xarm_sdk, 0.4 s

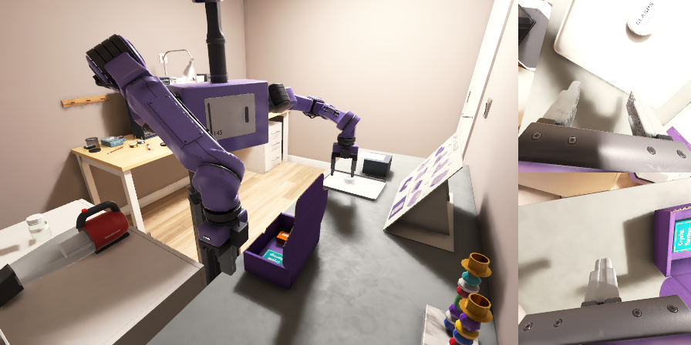R 564 -269 139, -1 1 -100, -40 92 1, 0. L 331 390 90, 2 -3 -100, 77 64 0, 68. Base. Camera 945 -443 535, -76 51 -41, 57 82 -2
right.set_servo_cartesian([564.4, -268.7, 139.3, 179.5, -0.4, -156.2])
right.set_gripper_position(0)
left.set_servo_cartesian([331.4, 389.6, 90.1, -179.8, 1.9, 129.8])
left.set_gripper_position(617)
base.move(0.0, 0.0, 0.0)

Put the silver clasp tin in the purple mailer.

right.set_servo_cartesian([564.6, -269.0, 139.0, 179.5, -0.4, -156.2])
left.set_servo_cartesian([291.0, 489.1, 67.4, -180.1, 1.3, 114.7])
left.set_gripper_position(653)
